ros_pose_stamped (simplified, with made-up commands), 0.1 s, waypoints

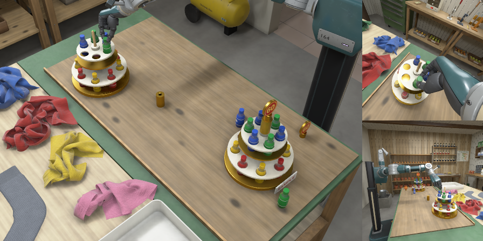R 576 -666 224, 34 -2 -94, -8 -100 -1, 5, tips 15 32 125, 16 60 126, 7 44 65, -10 42 58, -22 41 53. Base. Camera 1438 346 1193, -53 -41 -74, -61 79 0
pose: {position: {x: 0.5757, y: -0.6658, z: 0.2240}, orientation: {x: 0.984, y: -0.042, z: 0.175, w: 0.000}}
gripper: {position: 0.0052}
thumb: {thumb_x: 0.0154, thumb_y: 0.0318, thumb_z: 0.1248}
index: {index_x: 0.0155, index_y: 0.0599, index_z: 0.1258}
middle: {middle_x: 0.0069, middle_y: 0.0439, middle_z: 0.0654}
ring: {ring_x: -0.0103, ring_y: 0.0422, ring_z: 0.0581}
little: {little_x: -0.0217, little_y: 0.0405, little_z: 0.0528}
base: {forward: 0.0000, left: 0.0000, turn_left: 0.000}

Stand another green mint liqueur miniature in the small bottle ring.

pose: {position: {x: 0.5752, y: -0.6662, z: 0.2189}, orientation: {x: 0.984, y: -0.041, z: 0.174, w: 0.008}}
gripper: {position: 0.0000}
thumb: {thumb_x: 0.0164, thumb_y: 0.0398, thumb_z: 0.1228}
index: {index_x: 0.0166, index_y: 0.0523, index_z: 0.1236}
middle: {middle_x: 0.0068, middle_y: 0.0439, middle_z: 0.0652}
ring: {ring_x: -0.0106, ring_y: 0.0417, ring_z: 0.0577}
little: {little_x: -0.0213, little_y: 0.0405, little_z: 0.0528}
base: {forward: 0.0001, left: -0.0001, turn_left: 0.000}
